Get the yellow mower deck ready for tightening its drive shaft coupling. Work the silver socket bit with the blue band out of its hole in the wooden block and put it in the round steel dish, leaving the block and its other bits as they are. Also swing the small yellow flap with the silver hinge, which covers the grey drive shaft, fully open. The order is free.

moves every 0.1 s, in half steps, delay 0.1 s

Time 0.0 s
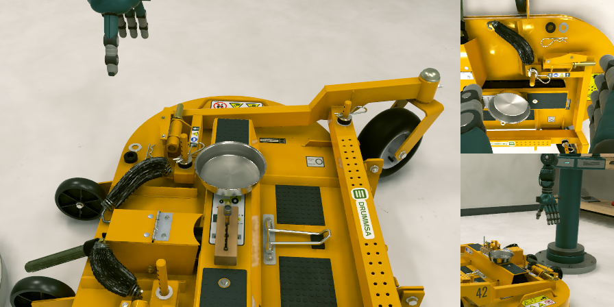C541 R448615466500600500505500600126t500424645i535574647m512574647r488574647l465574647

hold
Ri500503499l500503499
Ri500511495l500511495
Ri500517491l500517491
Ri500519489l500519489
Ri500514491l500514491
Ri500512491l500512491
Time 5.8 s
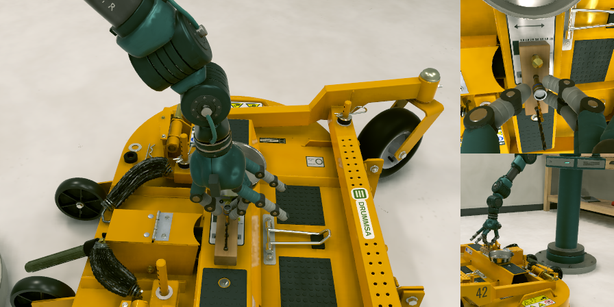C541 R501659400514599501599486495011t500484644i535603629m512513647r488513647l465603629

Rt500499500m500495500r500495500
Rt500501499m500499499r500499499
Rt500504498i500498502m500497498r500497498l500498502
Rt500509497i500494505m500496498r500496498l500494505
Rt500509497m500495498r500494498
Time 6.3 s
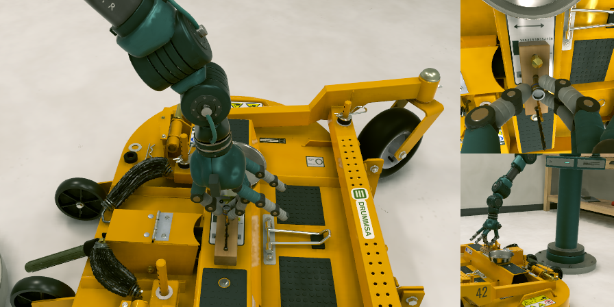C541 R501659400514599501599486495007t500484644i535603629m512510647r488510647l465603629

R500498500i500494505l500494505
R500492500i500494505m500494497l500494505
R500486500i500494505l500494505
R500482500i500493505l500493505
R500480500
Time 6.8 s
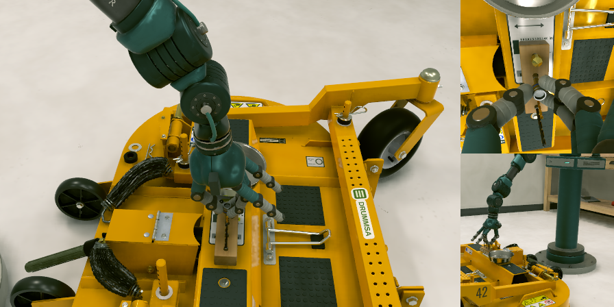C541 R500657400514599501599486495005t500486644i535594636m512509646r488509647l465594636

R500482500
R500480500i500497502m500494498l500497502
R498468499i500496502l500496502
R500458500
R500458500
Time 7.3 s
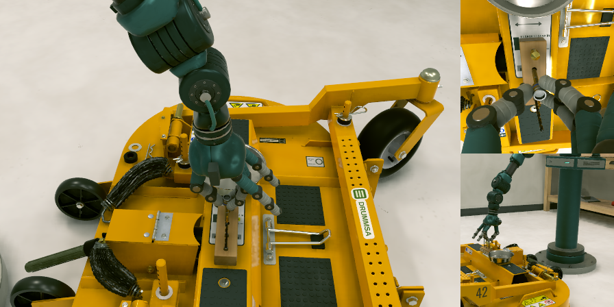C541 R500652400514599501599486495005t500486644i535588641m512509646r488509647l465588641

R498466499i500496502r500494497l500496502
R500480500
Ri500496502l500496502
hold
Ri500497501l500497501
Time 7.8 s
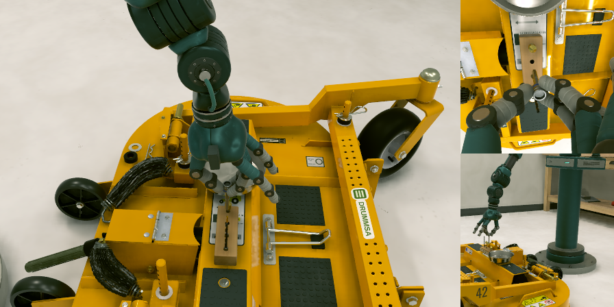C541 R500644400514599501599486495004t500486644i535582644m512509646r488509646l465582644

R499498502500498500500
R500496509499492497500i500497501l500497501
R503496519498482495500
R504494532492468492500
R505490544490456489500
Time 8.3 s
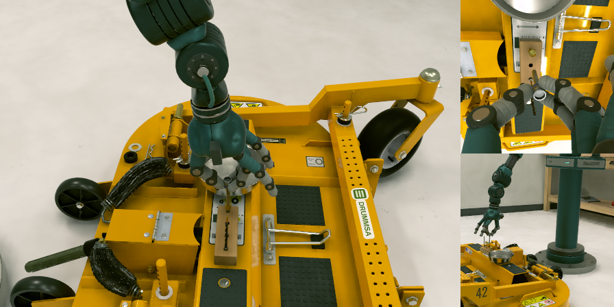C541 R501644403516599501599484504004t500486644i535578645m512509646r488509646l465578645

R505490553489450486500
R506494551489450486500
R507500553487450485500
R508504552485450485500
R505510553485450485500
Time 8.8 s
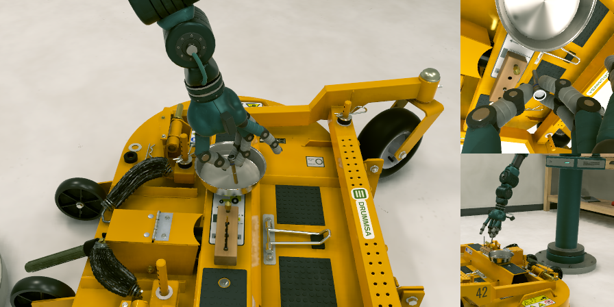C541 R503642416529596500583475549004t500486644i535578645m512509646r488509646l465578645

R505512553485450485500
R506514551484450487500
R505516553482450486500
R506516551482452486500
R505514548482456486500
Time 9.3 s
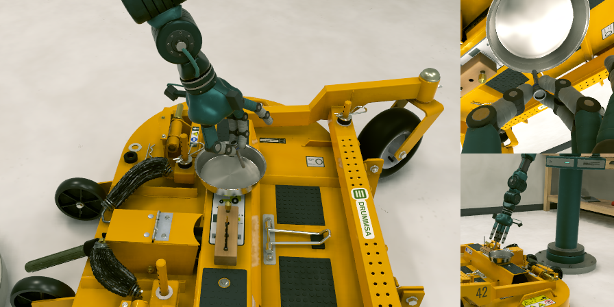C541 R504646430541591502548477584004t500486644i535578645m512509646r488509646l465578645

R504512537486466487500
R502508525491476492500
R501504513495488496500
R500502504
hold
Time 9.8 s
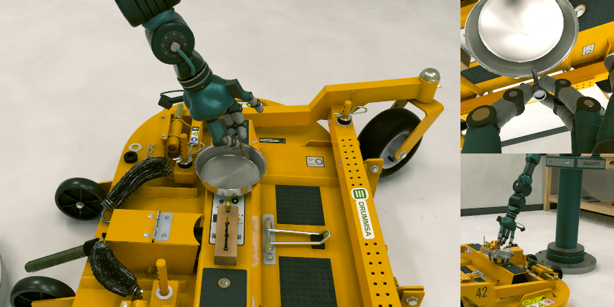C541 R505648437547588504525483595004t500486644i535578645m512509646r488509646l465578645

hold
R500516500r500496498
R500530500t500506498m500495498r500496499
R498540499t500505498r500497499
R500542500m500496499
R497536501t500504499i500501499m500497499r500497499l500501499
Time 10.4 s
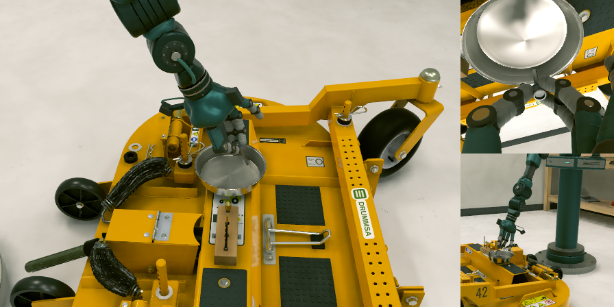C541 R505653437547588504526482595005t500486644i535578645m512509646r488509646l465578645

R494526499t500503499i500505498m500498499r500498499l500505498
R489518500i500507497m500497499l500507497
R482516501t500503499i500508496l500508496
R483514504i500506497l500506497
R482518501
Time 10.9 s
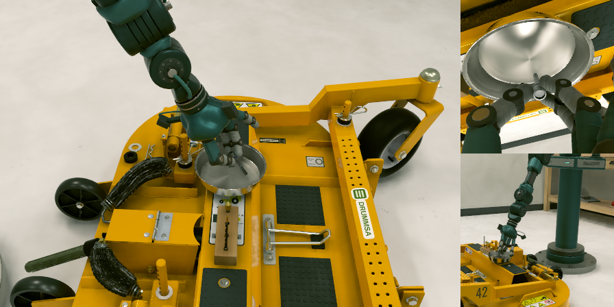C541 R503660437547588504526482595005t500486644i535584642m512510647r488510646l465584642

R485520500
R487520501
R489522500t500504498i500499500m500496498l500499500
R489522500m500495498r500499501
Ri500498501r500500501l500498501
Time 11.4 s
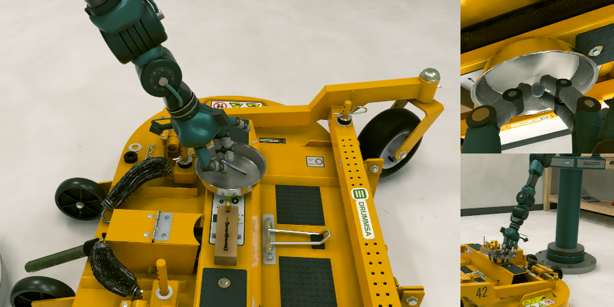C541 R499665438547588504526482595007t500485644i535588640m512511647r488509646l465588640

Rt500503499i500501500m500495498l500501500
R500500500i500502499l500502499
Rr500498499
Rm500496498
Rt500501500i500499500m500499500r500499500l500499500
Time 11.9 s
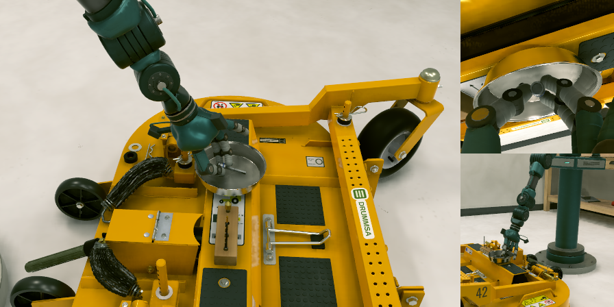C541 R498667438547588504526482595007t500485644i535588640m512511647r488510647l465588640

Rt500499500m500501500r500501500
hold
Rt500499500m500501500r500502500
Rt500499500r500502500
Rt500497500m500503500r500504500
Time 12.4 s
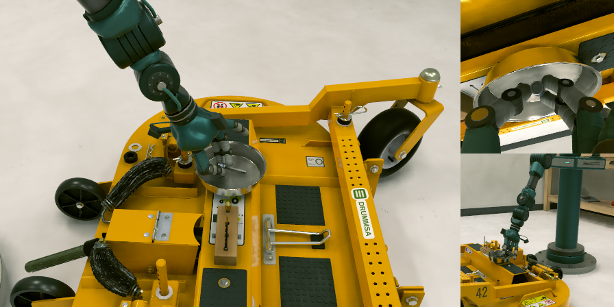C541 R498667438547588504526482595010t500484644i535587640m512513648r488511647l465587640

Rt500493500i500505498m500508499r500508500l500505498
Rt500490500i500510494m500510499r500510500l500510494
Rt500492500i500511492m500507499l500511492
Rt500495500
Rt500498500i500507494l500507494
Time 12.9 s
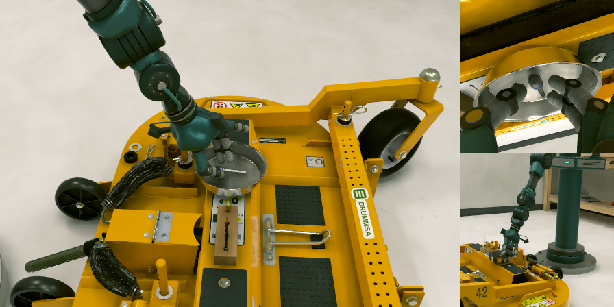C541 R498667438547588504526482595026t500477644i535595635m512522647r488520647l465595635

R500498500l500508493
R497482501
R494464499l500504496
R486446496503504499500l500503497
R469440486507512499500i500502498l500503497
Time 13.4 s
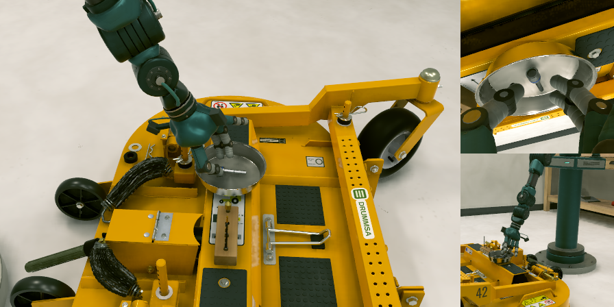C541 R498663438547588504525482595029t500475645i535601631m512522646r488522647l465600631

R440460467517526496500l500503498
R412488446527542494500
R396506437532550492500l500503497
R396510437532550492500
R395512437534550493500l500501499
